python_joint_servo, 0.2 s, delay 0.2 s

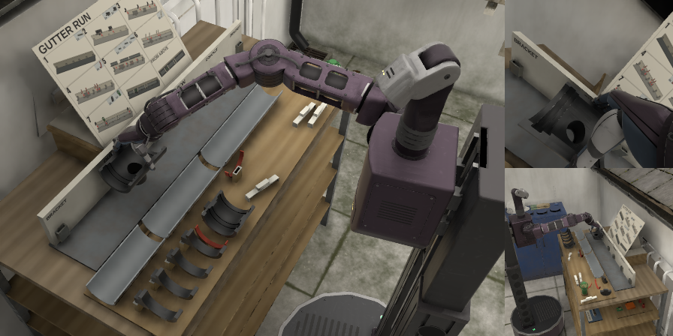R joints 100 11 -117 63 75 -54 76, 671 -28 130, 1 7 -100, 98 -21 -1, 81, tips 12 -17 101, 18 95 102, 4 92 104, -10 93 100, -24 86 87. Torso joints 678. Base. Camera 148 733 1116, 18 -63 -75, -96 -29 2
arm.servo_j([1.741, 0.192, -2.047, 1.094, 1.307, -0.942, 1.330])
arm.gripper.move(0.081)
arm.move_thumb(0.012, -0.017, 0.101)
arm.move_index(0.018, 0.095, 0.102)
arm.move_middle(0.004, 0.092, 0.104)
arm.move_ring(-0.010, 0.093, 0.100)
arm.move_little(-0.024, 0.086, 0.087)
torso.move(0.678)
base.move(0.000, 0.000, 0.000)

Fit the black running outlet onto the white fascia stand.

arm.servo_j([1.730, 0.182, -2.047, 1.068, 1.303, -0.935, 1.321])
arm.move_thumb(0.012, 0.007, 0.106)
arm.move_index(0.017, 0.081, 0.106)
arm.move_middle(0.004, 0.085, 0.105)
arm.move_ring(-0.010, 0.090, 0.101)
